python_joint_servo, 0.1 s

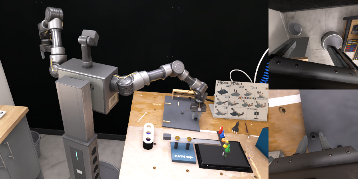R joints 102 36 134 67 44 27 136, 432 -701 36, 0 0 -100, -39 92 0, 37. L joints 159 10 118 116 19 44 132, 308 576 344, 0 0 -100, 0 -100 0, 110. Torso joints 780. Base. Camera -1000 -755 1083, 79 32 -51, 39 -92 2
right.servo_j([1.789, 0.631, 2.330, 1.175, 0.775, 0.474, 2.380])
right.gripper.move(0.037)
left.servo_j([2.783, 0.180, 2.056, 2.018, 0.329, 0.769, 2.295])
left.gripper.move(0.110)
torso.move(0.780)
base.move(0.000, 0.000, 0.000)

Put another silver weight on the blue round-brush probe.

right.servo_j([1.767, 0.633, 2.346, 1.167, 0.768, 0.463, 2.382])
